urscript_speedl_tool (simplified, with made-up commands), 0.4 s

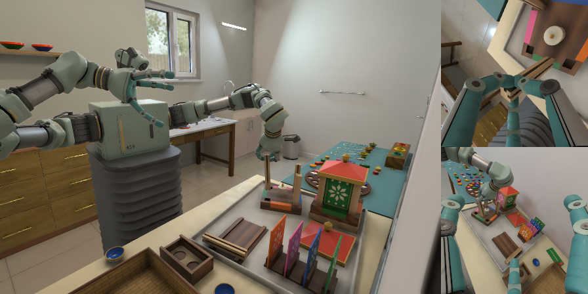R -153 56 665, 95 28 13, 6 23 -97, 142, tips 0 -82 147, 71 41 147, -71 41 147. L 209 323 894, 11 84 53, 44 44 -78, 11, tips 0 4 144, 6 -3 140, -24 -16 146. Base. Camera 521, 0 30 96, 100 -1 0

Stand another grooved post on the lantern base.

right: speedl(in_tool([0.000, 0.000, 0.000, 0.00, 0.00, 0.00]), a=5)
right: rq_move(0)
right: set_thumb([0.000, 0.000, 0.000])
right: set_index([0.000, 0.000, 0.000])
right: set_middle([0.000, 0.000, 0.000])
left: speedl(in_tool([0.057, -0.016, 0.066, 0.33, 0.15, 0.31]), a=5)
left: rq_move(231)
left: set_thumb([0.000, 0.000, 0.000])
left: set_index([0.000, 0.000, 0.000])
left: set_middle([0.000, 0.000, 0.000])
set_base([0.000, 0.000, 0.000])
